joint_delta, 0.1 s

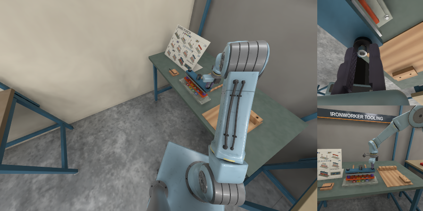R joints -19 43 -21 88 1 62 131, 628 58 150, 0 0 -100, 42 -91 0, 20. Torso joints 581. Camera 5 210 700, 51 20 -84, 36 -93 0

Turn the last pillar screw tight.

R540495569492443492293500
